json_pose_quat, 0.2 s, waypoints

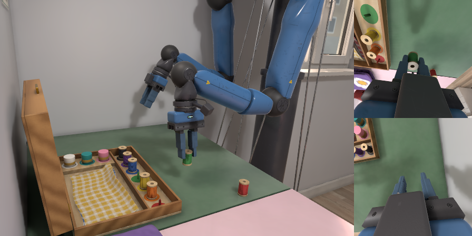R 409 -209 147, 46 0 -89, 0 -100 0, 38. L 439 188 95, -1 18 -98, -100 0 1, 26. Base. Camera 814 795 410, -46 -84 -29, -88 47 5
{"right": {"position": [0.409, -0.209, 0.147], "rotation": [0.000, 0.972, -0.001, 0.235], "gripper": 0.038}, "left": {"position": [0.439, 0.188, 0.095], "rotation": [0.059, -0.704, 0.704, 0.067], "gripper": 0.026}, "base": [0.000, 0.000, 0.000]}

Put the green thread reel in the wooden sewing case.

{"right": {"position": [0.410, -0.209, 0.147]}, "left": {"position": [0.483, 0.165, 0.093], "rotation": [0.059, -0.704, 0.705, 0.064], "gripper": 0.020}}
